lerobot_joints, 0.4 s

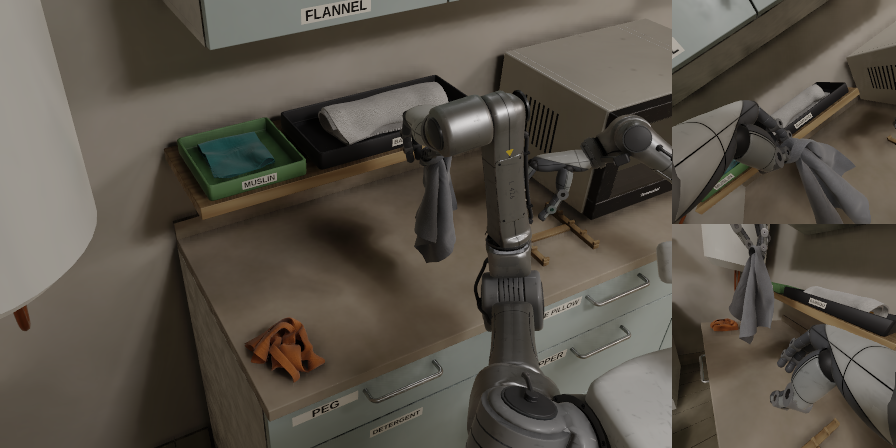R joints 60 46 -32 93 101 -68 -1, 684 -94 172, -22 42 -88, 56 79 24, 38, tips 14 23 135, 25 78 135, 7 78 135, -12 79 132. L joints 75 -14 20 110 -28 -116 -5, 659 152 347, 34 -6 -94, -94 -6 -33, 0, tips 19 -53 131, 29 -63 136, 6 -59 134, -11 -54 131. Torso joints 662. Base. Camera -330 543 996, 78 -18 -61, -23 -97 -1
{"right_j1.pos": 60.0, "right_j2.pos": 46.0, "right_j3.pos": -32.3, "right_j4.pos": 93.1, "right_j5.pos": 101.5, "right_j6.pos": -67.5, "right_j7.pos": -0.9, "right_grip.pos": 37, "right_thumb_x.pos": 14.0, "right_thumb_y.pos": 23.2, "right_thumb_z.pos": 134.6, "right_index_x.pos": 24.7, "right_index_y.pos": 77.6, "right_index_z.pos": 135.3, "right_middle_x.pos": 6.8, "right_middle_y.pos": 77.7, "right_middle_z.pos": 135.5, "right_ring_x.pos": -11.7, "right_ring_y.pos": 78.5, "right_ring_z.pos": 131.7, "left_j1.pos": 74.6, "left_j2.pos": -14.3, "left_j3.pos": 19.7, "left_j4.pos": 109.6, "left_j5.pos": -27.8, "left_j6.pos": -115.9, "left_j7.pos": -5.3, "left_grip.pos": 0, "left_thumb_x.pos": 19.3, "left_thumb_y.pos": -53.0, "left_thumb_z.pos": 130.5, "left_index_x.pos": 29.0, "left_index_y.pos": -63.4, "left_index_z.pos": 136.2, "left_middle_x.pos": 6.5, "left_middle_y.pos": -58.7, "left_middle_z.pos": 134.4, "left_ring_x.pos": -11.3, "left_ring_y.pos": -54.2, "left_ring_z.pos": 131.4, "t1.pos": 661.9, "forward.pos": 0.0, "left.pos": 0.0, "turn_left.pos": 0.0}

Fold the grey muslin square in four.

{"right_j1.pos": 60.4, "right_j2.pos": 45.8, "right_j3.pos": -33.4, "right_j4.pos": 95.5, "right_j5.pos": 97.6, "right_j6.pos": -62.3, "right_j7.pos": 17.3, "right_grip.pos": 35, "right_thumb_x.pos": 14.0, "right_thumb_y.pos": 23.8, "right_thumb_z.pos": 134.6, "right_index_x.pos": 24.6, "right_index_y.pos": 76.4, "right_index_z.pos": 135.3, "right_middle_x.pos": 6.8, "right_middle_y.pos": 77.2, "right_middle_z.pos": 135.5, "right_ring_x.pos": -11.7, "right_ring_y.pos": 77.6, "right_ring_z.pos": 131.7, "left_j1.pos": 74.7, "left_j2.pos": -14.3, "left_j3.pos": 19.7, "left_j4.pos": 109.6, "left_j5.pos": -27.8, "left_j6.pos": -116.0, "left_j7.pos": -5.3, "left_grip.pos": 0, "left_thumb_x.pos": 22.2, "left_thumb_y.pos": -79.5, "left_thumb_z.pos": 115.1, "left_index_x.pos": 20.5, "left_index_y.pos": -37.8, "left_index_z.pos": 124.3, "left_middle_x.pos": 6.0, "left_middle_y.pos": -48.8, "left_middle_z.pos": 129.1, "left_ring_x.pos": -11.3, "left_ring_y.pos": -54.1, "left_ring_z.pos": 131.4, "t1.pos": 661.9, "forward.pos": -0.2, "left.pos": 0.0, "turn_left.pos": 0.0}
